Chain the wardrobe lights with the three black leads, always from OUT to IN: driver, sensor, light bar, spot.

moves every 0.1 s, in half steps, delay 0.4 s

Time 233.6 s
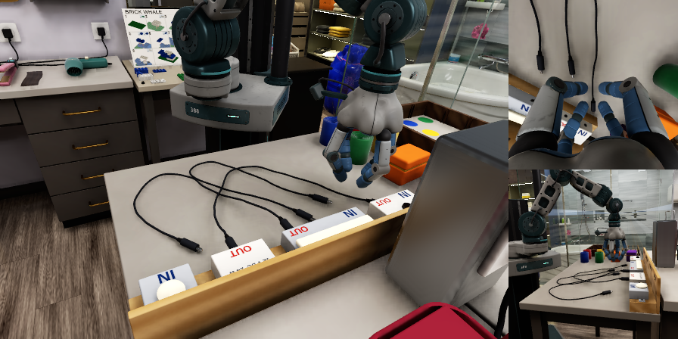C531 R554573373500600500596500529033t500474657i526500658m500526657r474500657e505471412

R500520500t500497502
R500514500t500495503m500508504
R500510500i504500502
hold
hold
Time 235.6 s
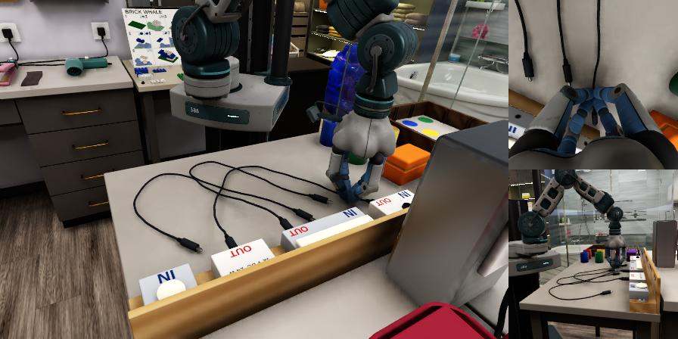C531 R553583372500600500596500528001t500491659i513500659m500511659r487500658e509474409

R500506537500530500500t500508496i492500496r508500496
R500506541502534501500t500520489i474500484m500473484r526500484
R499506538502532501500t500532478i458500467m500457466r542500467
R498506536502530501500t500539468i449500451m500448449r551500451
R498504529502522501500m500449450r550500452
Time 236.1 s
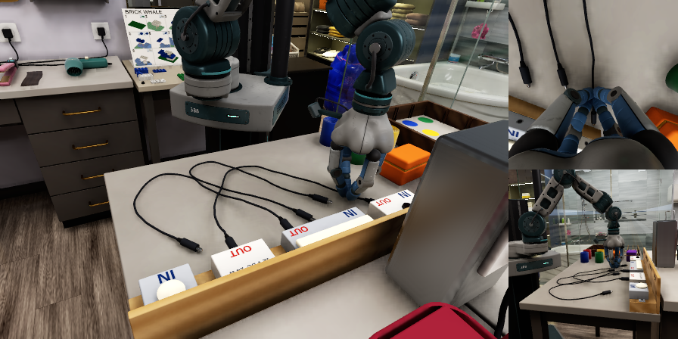C531 R553583375500600499599500516000t500491661i511500661m500510661r488500661e509473410

R500504521500514500500t500537470i450500453m500450451r549500453
R501504510500508500500t500527479i461500467m500461466r539500467
Rt500505492i486500488m500488488r514500488
Rt500488499i507500497m500509497r493500497
R499502502t500488499i509500498m500512498r491500498
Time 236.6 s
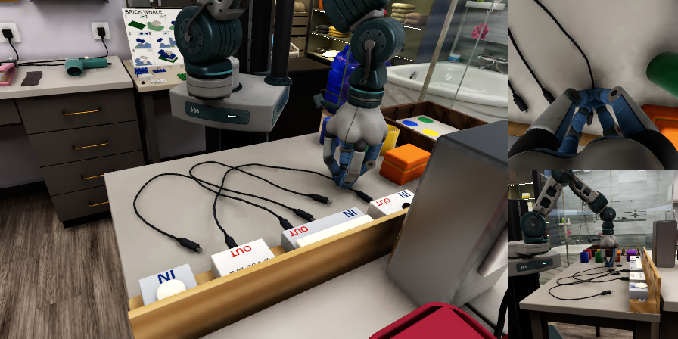C531 R553583383500600499600500491000t500493659i510500660m500507660r490500659e508471414

Rm500510500r493500500
Rr495500501
hold
R500498500
R500488500
